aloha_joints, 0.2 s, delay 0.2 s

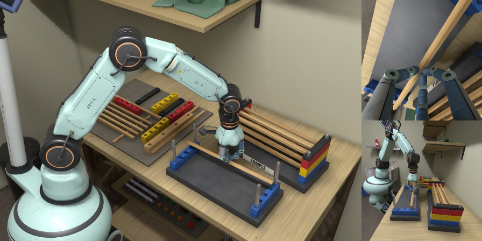R joints 40 26 97 10 48 -49, 384 -333 107, 3 -1 -100, 100 6 3, 7, tips 0 -15 146, 8 7 145, -6 7 145. Torso joints 220. Base. Camera -426 -884 1033, 57 55 -61, 67 -74 -4
[0.703, 0.454, 1.687, 0.166, 0.843, -0.862, 0.05, 0.000, -0.015, 0.146, 0.008, 0.007, 0.145, -0.006, 0.007, 0.145, 0.220, 0.000, 0.000, 0.000]

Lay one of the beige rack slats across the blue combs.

[0.708, 0.485, 1.668, 0.166, 0.825, -0.866, 0.00, 0.000, -0.009, 0.143, 0.006, 0.003, 0.143, -0.003, 0.003, 0.143, 0.220, 0.000, 0.000, 0.000]
